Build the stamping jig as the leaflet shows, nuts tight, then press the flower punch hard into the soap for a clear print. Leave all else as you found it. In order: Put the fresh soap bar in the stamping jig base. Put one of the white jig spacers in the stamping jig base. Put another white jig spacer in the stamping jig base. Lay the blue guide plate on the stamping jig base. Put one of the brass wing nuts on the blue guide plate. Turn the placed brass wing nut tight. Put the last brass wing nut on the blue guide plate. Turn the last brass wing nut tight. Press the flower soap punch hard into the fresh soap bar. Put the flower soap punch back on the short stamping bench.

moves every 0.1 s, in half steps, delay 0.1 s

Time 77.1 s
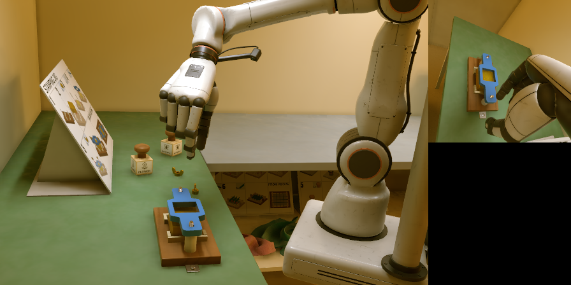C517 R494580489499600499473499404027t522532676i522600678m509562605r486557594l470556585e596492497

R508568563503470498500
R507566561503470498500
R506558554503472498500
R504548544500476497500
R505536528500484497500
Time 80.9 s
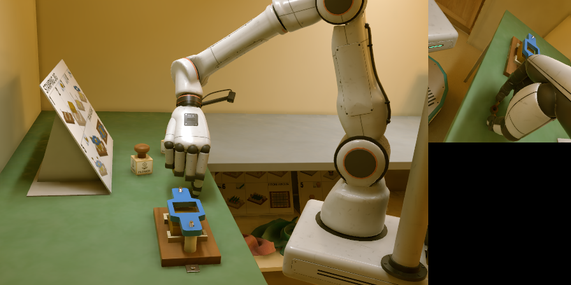C517 R495611509501600500508500400017t521539676i522593678m509561601r486557591l470556582e569496508

Rr500500496
Rm500500496r500501496l500501497
Rm500500496r500501496l500501497
R502490499501502502500
R502474499501504502500m500500496r499501496l500501497
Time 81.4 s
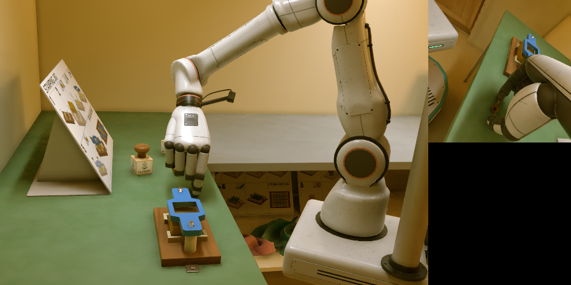C517 R495611509501600500508500400017t521540676i522593678m509562595r486558585l470558576e569496508

R503456490500506500500
R501444477500512500500m500501497r499501497l500501497
R502440457500516500500
R501440436500520500500m500502498r500502498l500501499
R501444418498522501500
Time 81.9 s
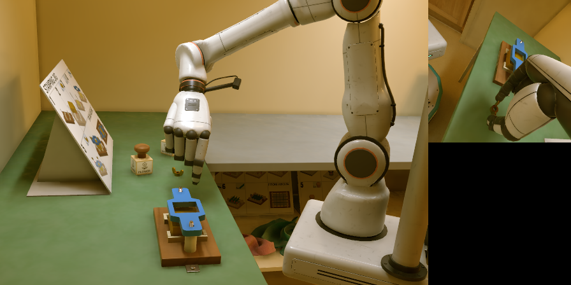C517 R495599504500600500499500400017t521540676i522593678m509562590r486559580l469559573e578493504

R501450411498522501500
R503460410498522501500
R500464407498522501500
R502470406497522502500
R501474401497524502500
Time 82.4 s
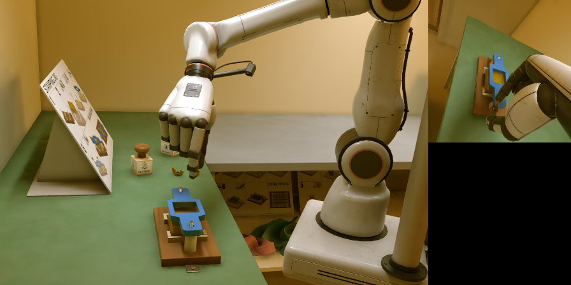C517 R495587480501600501479501402018t521540676i522593678m509564589r486560579l469560572e594492498

R501480401497524502500
R501484401497522502500
R500490402495522503500
R501498401496522505500
R503508410496520505500
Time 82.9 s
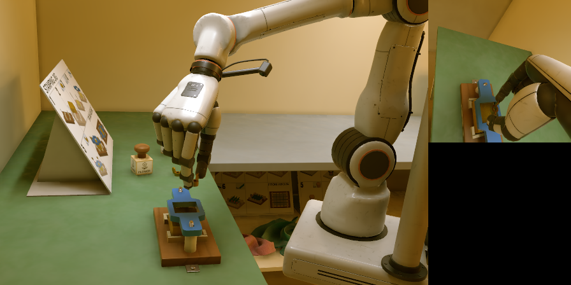C517 R496582453502600501458502409018t521540676i522593678m509564589r486560579l469560572e602493500

R503516427495516503500
R500524451497514502500
R500526473497510502500
R500520490
R500510500498502504500
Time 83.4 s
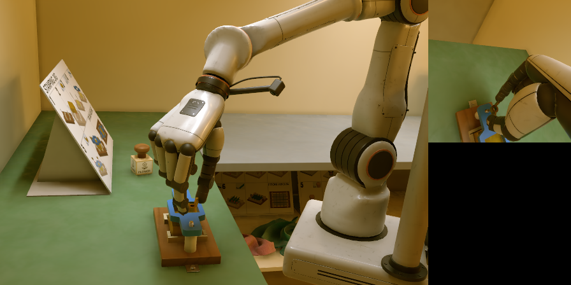C517 R496587435501600500445501417018t521540676i522593678m509564589r486560579l469560572e601493502

hold
R501498502
hold
hold
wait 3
R500502503499500498500
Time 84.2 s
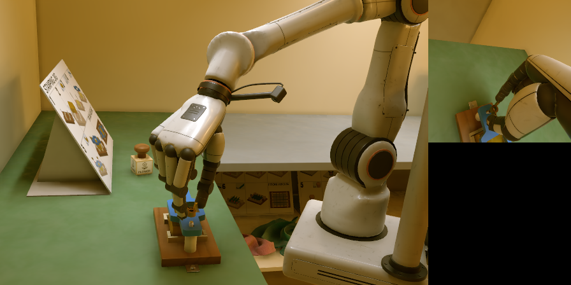C517 R496588435500600499444499417018t521540676i522593678m509564589r486560579l469560572e601493502

R501506502496500498500t500511498r499501500
R502508503
R502510503497500500500
R501510502497500500500
R501510502497500500500
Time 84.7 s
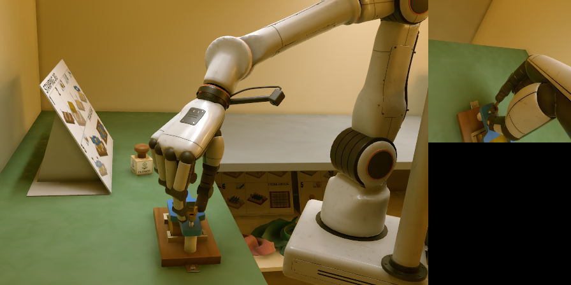C517 R496591435501600497444498417018t521540676i522593678m509564589r485561580l469560572e601493501

R501510502
R502510503
R501498502
hold
hold
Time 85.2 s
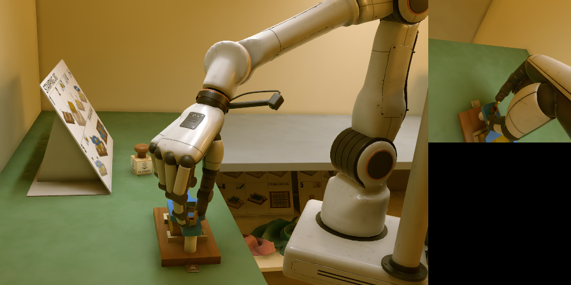C517 R496592435501600496444498417018t521539677i522593678m509564589r485561580l469560572e600493501

hold
hold
hold
R501490502
R501484502
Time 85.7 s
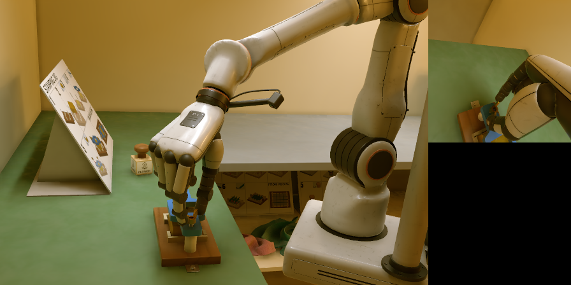C517 R496591434501600496444497417018t521539677i522593678m509564589r485561580l469560572e600493501

R502488503
hold
R501498502
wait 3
R501502502
R501506502498500501500
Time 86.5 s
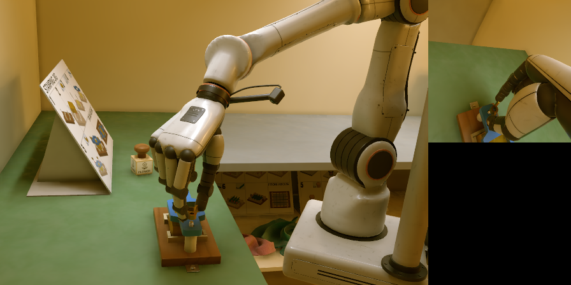C517 R496589435501600496444497417018t521539677i522593678m509564589r485561580l469560572e601493501

R501510502497500502500
R500510503
R501510502t502512497i501489497
R501508502
R501498502
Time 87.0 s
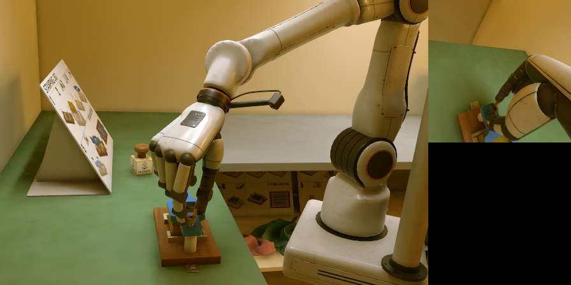C517 R496592435500600495444496417018t521539677i522593678m509564589r485561580l469560572e600493501

hold
hold
hold
hold
hold
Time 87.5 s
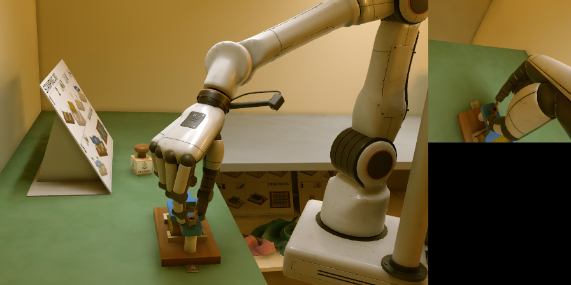C517 R496591435500600495444496417018t522539677i521592678m509564589r485561580l469560572e601493501

R501490502
R501482502
R501486502
R501494502
hold
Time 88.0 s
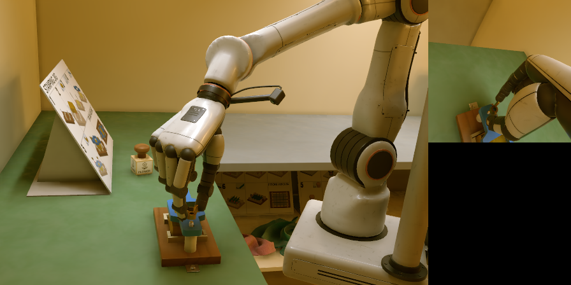C517 R496589435500600495444496417018t522539676i521593678m509564589r485561580l469560572e601493502

R501498502
hold
R501504502498500501500
R501508502
R502510503497500502500
R504510502t500512497
R503510500
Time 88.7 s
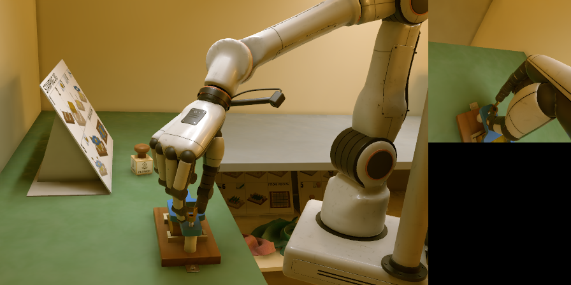C517 R496591434499600494444494417018t522539676i521593678m509564589r485561580l469560572e601493502

R500508500
hold
R501498502
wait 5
Rt500508498i501493498
Rt500502500i500498500
Rt500499500i500501500
Rt500499500i500501500
Rt500498500i500502500
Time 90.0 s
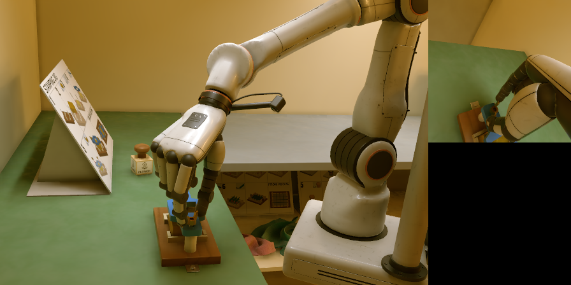C517 R496592434499600493444494417021t521537677i521594678m509564589r485561580l469560572e601493501

Rt500498500i500503500
Rt500494500i500506500m500500503r500499502l500499502
Rm500498509r500499505l501497507
Rt501497500i500504500m500498512r500498505l501498505
Rm499498511r500498509l501498507
Rm499500503l501499506
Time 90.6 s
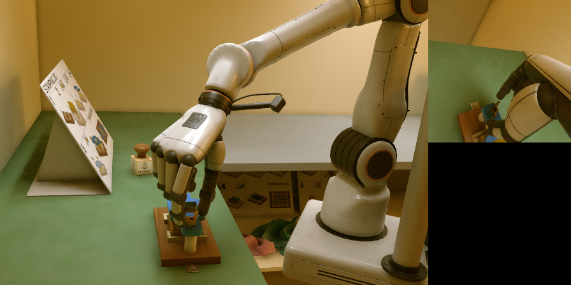C517 R496592434499600493444494417028t521531677i521601678m509562599r485559585l469557578e601493501

Rm500500503r500501505
Rm500500503r500500503
Rm500500503l501499502
Rm500501503r500499502
R504498499502500499500r500499502
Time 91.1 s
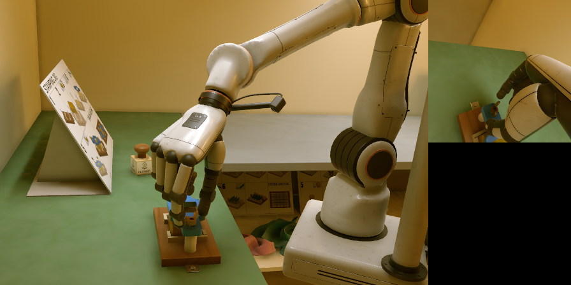C517 R496592434499600493444494417028t521532677i521602678m509561604r486558592l470555584e601493501

R520498493509500499500
R531498493513500498500
R533496506509500499500
R523498518
R502498516
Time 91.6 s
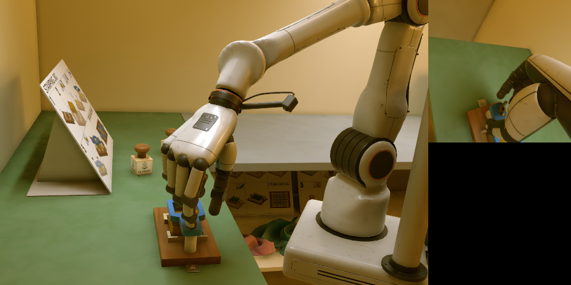C517 R502592435500600500444500417029t521532677i521602678m509562605r486557594l470555585e604493504

R480500509
R466500514
R468500525
R479498537
R493498542
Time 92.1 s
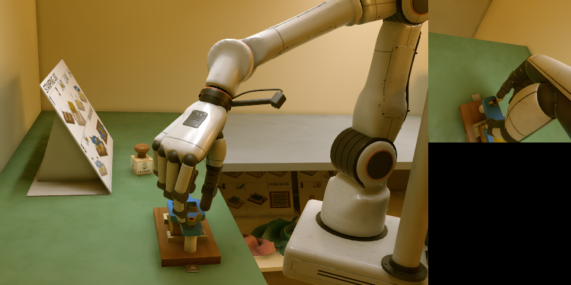C517 R496592439501600500444500417029t521532677i522602678m509562605r486557594l470555585e602493502

R512500541
R527500535
R537500521i500496499
R542500504
R540500487i501495499
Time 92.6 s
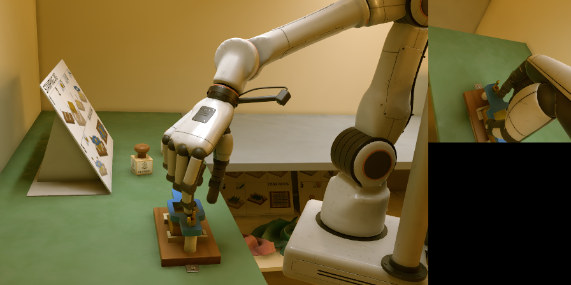C517 R501592447500600499444499417030t521532677i521603678m509562606r486557594l470555585e609494502

R532500473
R516500464
R500500461i500500501
R482500464i500502501
R469500473i499504501
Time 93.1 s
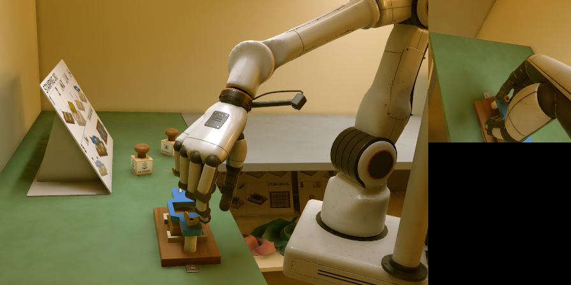C517 R506592439500600500444500417026t521532677i522596677m509562605r486557594l470555585e611495506

R461500490i499505501
R459498507i499506501
R466498524i499506501
R478500535
R493500542i499502500
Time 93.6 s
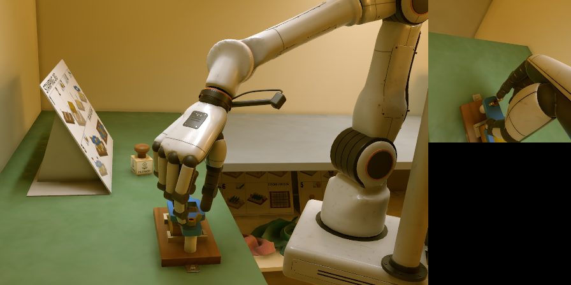C517 R496592439501600500444500417029t521532677i522603679m509562606r486557594l470555585e602493502

R507500541
R524498534i499497499
R536500524
R542500507i500494499
R540500491i501494499
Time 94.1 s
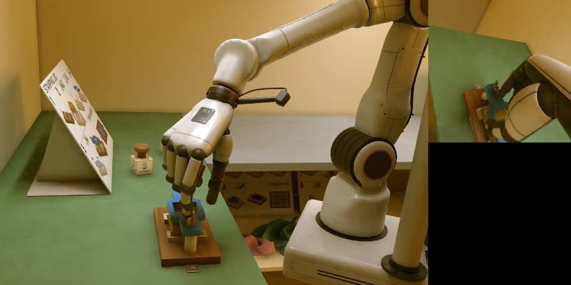C517 R501593447500600499444499417031t521532677i520606678m509562606r486557594l470555585e608494502

R533498474i501493499
R521500463
R503500459i501498500
R485500462
R469500473i500503501
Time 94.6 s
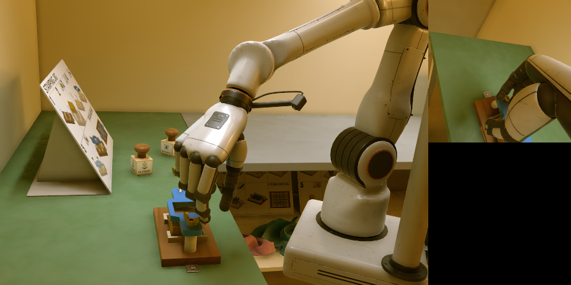C517 R506593439500600500444500417026t521532677i522596677m509562605r486557594l470555585e611495506

R462500488i500505501
R459500504i499506501
R463500521i499505501
R475498534i499505501
R490498541i499503500
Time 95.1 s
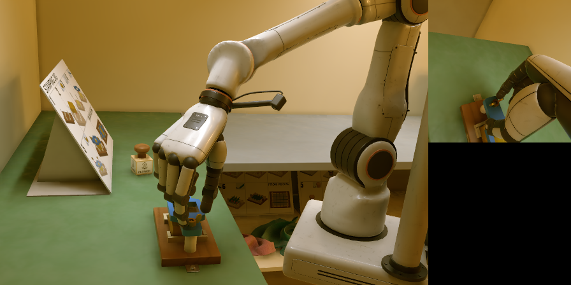C517 R496593439501600500444501417029t521532677i522602678m509562606r486557594l470555585e601493502

R508500543i499500500
R524500537
R534500525i499496499
R540500508i500494499
R542500490i501493499
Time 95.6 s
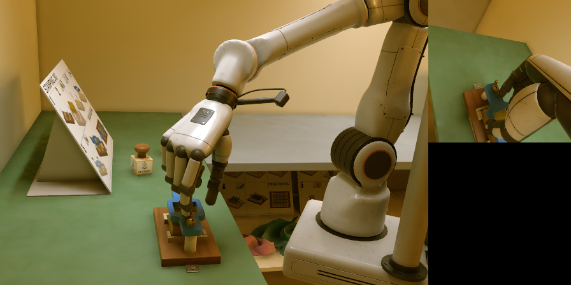C517 R500593447500600499444499417031t521532677i520606678m509562606r486557594l470555585e608494502

R534498476i501494499
R520500466i501495500
R511500463
R504500478
Ri500502500
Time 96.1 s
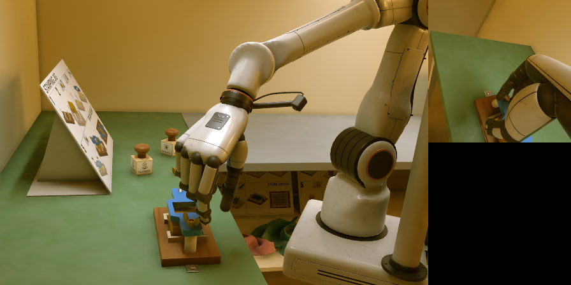C517 R507593440500600500444500417026t521532677i522597678m509562605r486557594l470555585e612495506

R498498501i500503500
Ri500504500
Ri500505501
Ri499506501
Ri499506501
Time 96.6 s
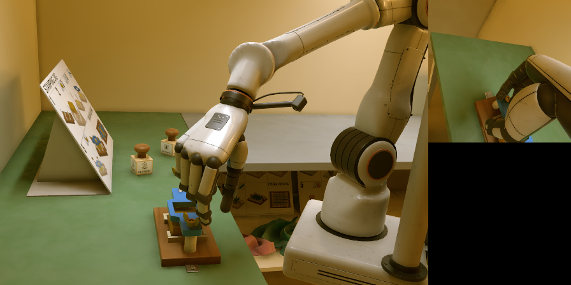C517 R507593440501600500444500417027t521532677i522598678m509562606r486557594l470555585e611495506

R493500493
R480500482i499505501
R468500479
R461500490i499505500
R460500509
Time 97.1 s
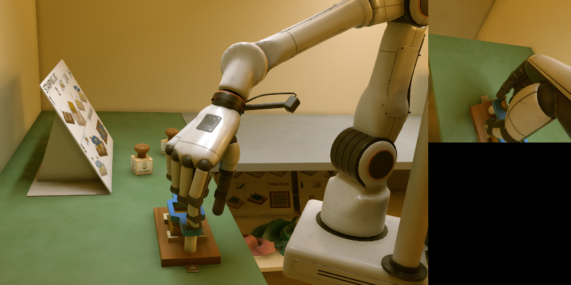C517 R502593436501600500444501417029t521532677i522602679m509562606r486557594l470555585e606494504

R466498524i499503500
R478500535
R496500542i499498500
R513500542i499495499
R527500535i500493499
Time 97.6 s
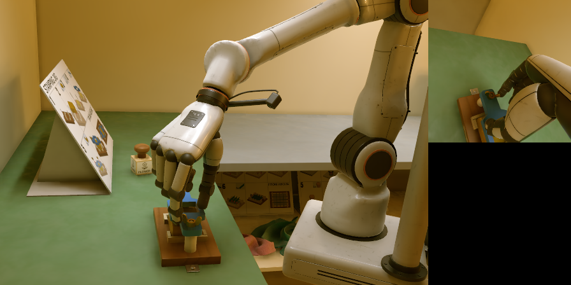C517 R496593444500600499444500417032t521532677i520608679m509562606r486557594l470555585e602493501

R537500521i501492499
R542498504i501492499
R541498488i501492499
R532500473i501493499
R516500464
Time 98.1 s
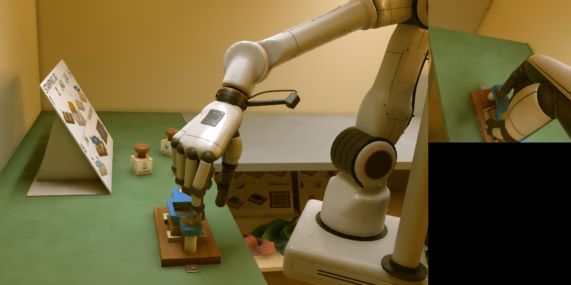C517 R505593445500600500444500417027t521532677i521599677m509562605r486557594l470555585e612495504

R501500460
R483500465i500503501
R469500477i500505502
R463500492i500506502
R460500506i499506501
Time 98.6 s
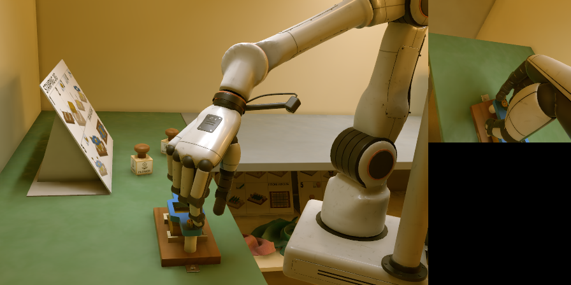C517 R502593437501600500444501417026t521532677i522596678m509562605r486557594l470555585e607494504

R469500512i499506500
Ri498506500
Ri498504500
hold
hold
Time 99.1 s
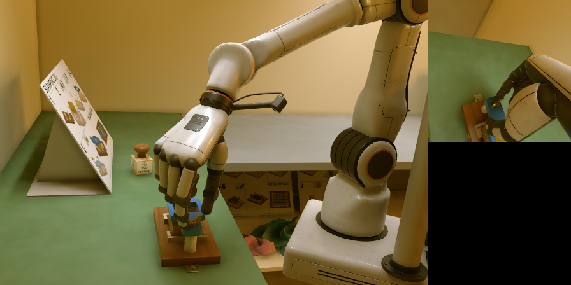C517 R498594438501600500445500417029t521532677i522603678m509562606r486557594l470555585e601493502

R497498502501492502500t500506500i499500500
R497498500501484502500t500512500i500499500
R498498497500482500500t500512500
R499498496500480500500t500510500
R498498497498480501500t500500499i500493499m500500499r500500499l500501499
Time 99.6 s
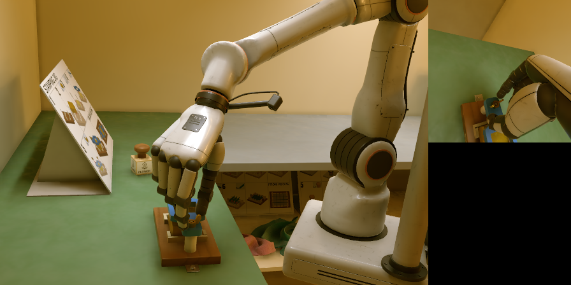C517 R497594437500600501456501410017t522544677i522603678m509562606r486557594l470555585e598492500

R499498498498482501500t500499500i500497500m499500500r501500500l500501500
R499498498500482500500t500502500i500492500r501500500
R499498496500480500500t500501500i500490500m500500501r500500501
R499500496500480500500t500503500i500487500r499500500
R499498496500482500500t500502499i500497499m501500500
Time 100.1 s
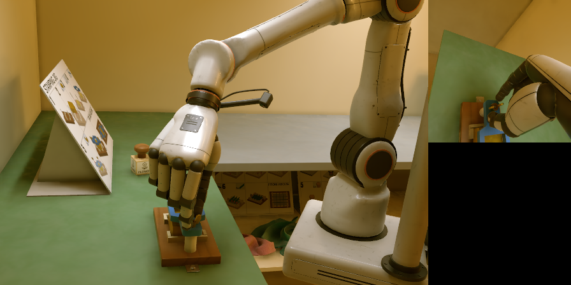C517 R496593436499600500472500404010t522545676i522593678m509562605r486557594l470556585e593492499

R499498498499490498500t500509498i500495498m500500496r500500497l500500497
R501498502499496498500t499501500i500497500m499500500r501500500l500499500
R501498502t500499500i500495500m499500500r500500499l500499500
Rt500502499i501493498m500500497r500501497l501500498
R501500502500504500500t500501501i500499500m500500501r499500501l501500501
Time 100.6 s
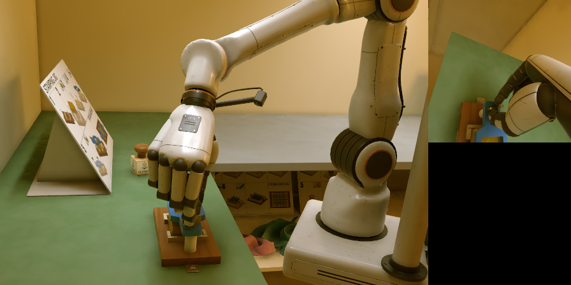C517 R496593435499600500479500402004t521548676i522585678m509562605r486557593l469555584e590492498

R501498502500516500500i500499501r500500502
R502498503500530500500t500500502i499506502l500500502
R502498503500542503500t500501500i500499500
R501498502500550503500t501505498i501495498m500500498r500500498l500501498
R501498502500550503500t501508498i501492498m500499495r500500496l501500496
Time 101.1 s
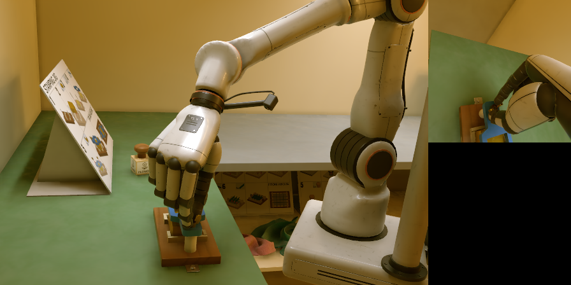C517 R496593435500600500455500411002t521550677i522585678m509562606r486557594l470555585e596492499

R501498502500544503500t502510497i501491497r500500496l501501496
R501496502500540503500t502510497i501491497m500500495r500500496l501501496
R501496502501540502500t503510497i501490497m500500495r500500496l501501496
R501496502500538500500t503507498i500493498r500500496
R501496502498536501500t504505499i500494499m500500496r500501496l500501497
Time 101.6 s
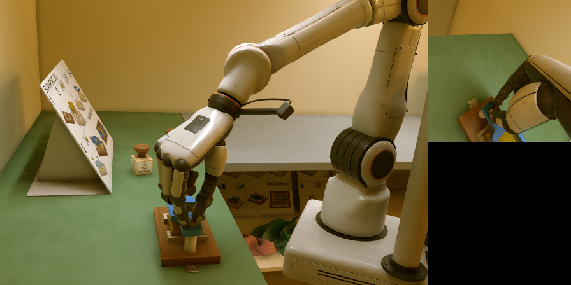C517 R496594435500600500423500436000t519552676i523583678m509562598r486557587l470557578e604493504

R501496502500536503500t504504499i500496499m500500496r500501496l500501497
R501496502501536502500t505506499i500495499m500500496l500501497
R501496502500538500500t506507498i501493498m500500496r499501497l500501497
R501496502500538500500t504509498i501491497m500501497
R501496502501540502500t504511497i501489496m500501497r499502498l500501498
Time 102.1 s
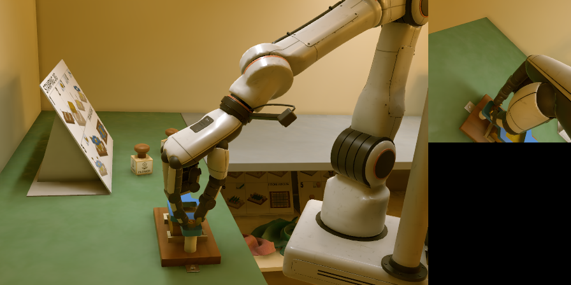C517 R496594435500600500406500465001t518551676i523584678m509562592r486558582l470559574e605494507

R500496503501546502500t505512497i501488496m500502498r500502498
R500496503500556500500t506513497i501488496m500501498
R500496503500564500500r500502499
R501496504501568502500
R501496504501570502500
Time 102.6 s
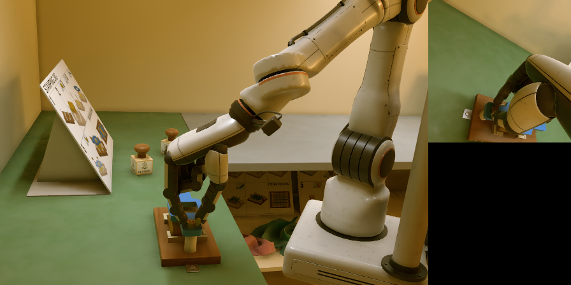C517 R496594435499600499401499514001t514551676i524583678m509564589r486561580l469559572e599493505

R501496504502570499500
R501496504500572497500
R502496506500572497500
R503496508502564499500
R505496507503548498500
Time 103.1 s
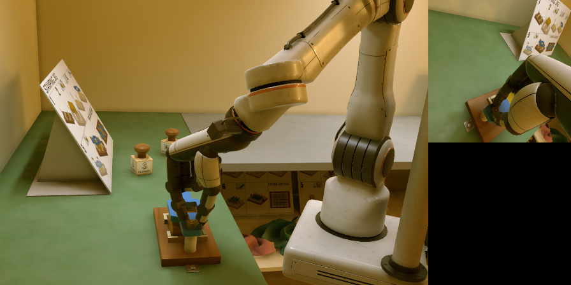C517 R495593434498600499429499570001t508551676i524582678m509564589r486561580l469559572e587493492

R506498505502534496500
R506498505500528497500
R507496507500526497500
R507496507500528497500
R509496506500528497500
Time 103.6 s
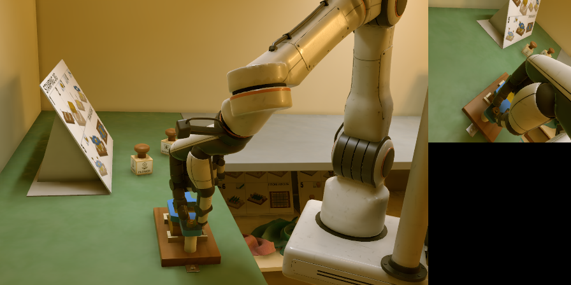C517 R495593434498600500450499587000t504551675i525581677m509564589r486561580l469559572e580494484

R504498502500498500500
hold
hold
hold
hold
R501498502500500500500
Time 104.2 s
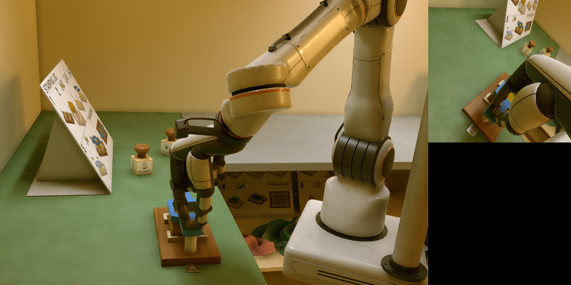C517 R495594434497600500450499586000t504551675i524581677m509564589r486561580l469559572e580494483

hold
hold
hold
R501498502500498500500t516513498i500490497
R501498502502462499500t516511499i500492498m500500502r500500501l500500501
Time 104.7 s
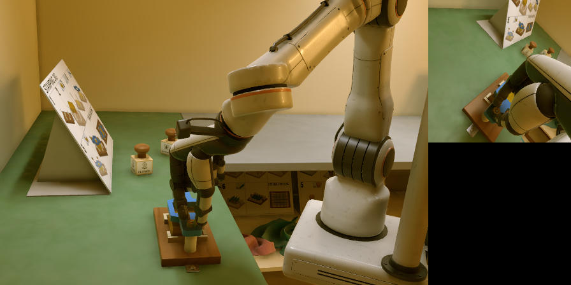C517 R495594434497600500448499585000t504551675i524581677m509564589r486561580l469559572e580494484

R502498503502422499500t514503500i499499499m500501505r500499502l500500504
R502498503502404499500t512495501i498509501m500499512r500498507l501497509
R501498502501402502500t511493501i498511501m500498513r500497511l501497510
R498494501500424503500t510493501i498511502
R501490502500448503500t508495501i499504501m499499505r500499506l501499504
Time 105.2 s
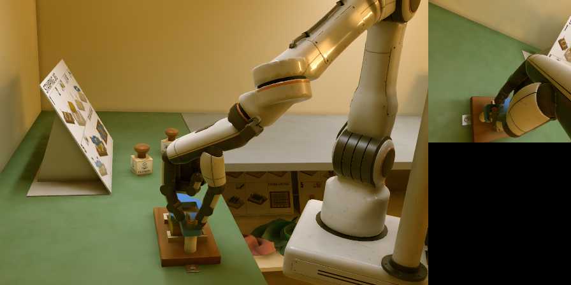C517 R495594435499600501404499527008t518545676i522587678m509562602r486558589l469556582e593492499

R503470500498468501500t505497500
R502450503498480501500t502499500m500500501r500499502
R502460503498490501500t498501500
R501484502t497502500
hold
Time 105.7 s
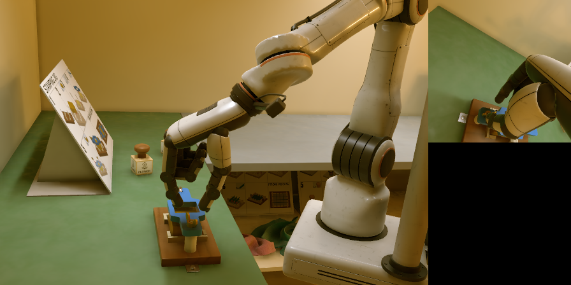C517 R495586434498600500400498505012t523542677i522590679m509561605r486557594l470555585e601493507

hold
R498494518500502500500t500499500i500501500
R494486533500504500500t500493500i500507500
R491486550500508500500t500487500i500512500
R486492566500510500500
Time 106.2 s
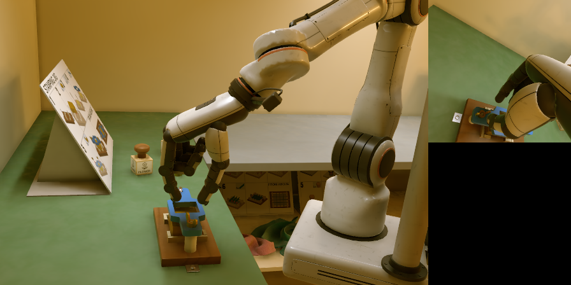C517 R494584439498600500400498507016t522540677i522593678m509562605r486557594l470555585e603493508

R482496581500512500500
R480500593500514500500
R481504599502514499500
R483506600502514499500
R485508601503514500500
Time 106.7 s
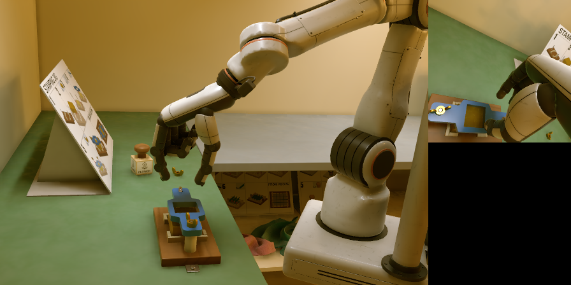C517 R488584465499600499402500520030t522531677i522602679m509562605r486557594l470555585e613495508

R487510600503514500500
R490512600503516500500
R491514602503516500500
R493516601503514500500
R494518599503514500500
